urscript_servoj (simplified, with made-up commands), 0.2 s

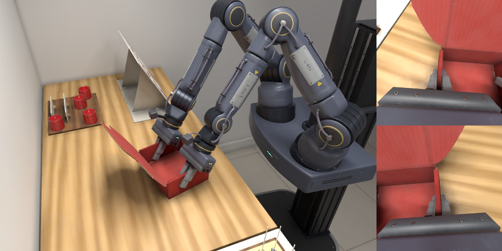R joints -28 53 -17 98 -45 4 39, 582 -27 23, 51 20 -83, 36 -93 0, 9. L joints -57 59 -54 114 24 3 21, 522 143 43, 54 21 -81, 35 -94 0, 9. Torso joints 473. Base. Camera 668 790 726, -20 -79 -58, -97 24 0
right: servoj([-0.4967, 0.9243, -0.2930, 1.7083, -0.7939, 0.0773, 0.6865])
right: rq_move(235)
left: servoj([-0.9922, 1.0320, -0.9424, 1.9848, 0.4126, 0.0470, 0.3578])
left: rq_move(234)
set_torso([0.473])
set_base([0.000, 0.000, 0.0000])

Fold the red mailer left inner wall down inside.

right: servoj([-0.5337, 0.9473, -0.3536, 1.7246, -0.7903, 0.0013, 0.7077])
right: rq_move(254)
left: servoj([-0.9455, 1.0435, -0.8981, 1.9863, 0.4129, 0.0111, 0.3549])
left: rq_move(236)
set_torso([0.472])
set_base([0.000, 0.000, 0.0001])
